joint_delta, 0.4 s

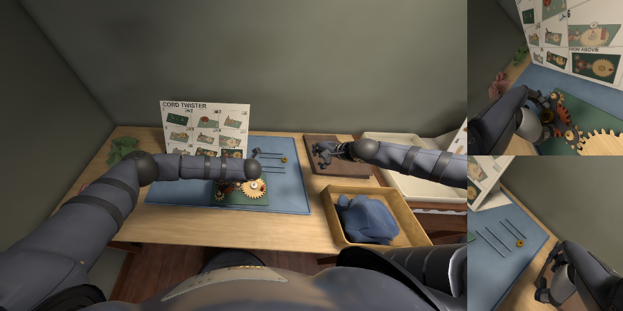R joints 94 84 -123 113 45 -36 55, 469 -409 144, 0 0 -100, 100 0 0, 18, tips 17 24 106, 17 70 108, 6 43 74, -10 40 66, -21 39 60. L joints 66 0 -102 87 45 -108 145, 452 -17 77, 0 0 -100, -58 -81 0, 34, tips 15 -22 124, 24 -71 125, 7 -71 125, -10 -40 66, -22 -39 59. Torso joints 788. Camera 124 -9 692, 60 -7 -79, -12 -99 0

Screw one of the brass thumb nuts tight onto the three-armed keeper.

R500501500500501501499501t500500500i500500499m500500500r500500499l500500500 L501500497502498502496473t502483497i499510498m500509498r500500498l500500498
